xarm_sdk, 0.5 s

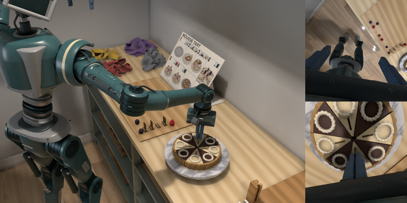R 176 -684 109, -1 0 -100, -20 98 0, 2. L 352 -18 520, 0 0 -100, 0 -100 0, 110. Base. Camera -751 -914 928, 74 36 -57, 43 -90 0
right.set_servo_cartesian([175.5, -684.3, 109.2, 179.9, -0.6, -168.2])
right.set_gripper_position(15)
left.set_servo_cartesian([351.6, -18.3, 519.8, -180.0, 0.0, 0.0])
left.set_gripper_position(850)
base.move(0.0, 0.0, 0.0)

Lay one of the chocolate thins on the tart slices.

right.set_servo_cartesian([175.3, -683.2, 100.5, 179.9, -0.6, -168.2])
right.set_gripper_position(26)
left.set_servo_cartesian([351.7, -18.3, 519.8, -180.0, 0.0, 0.0])
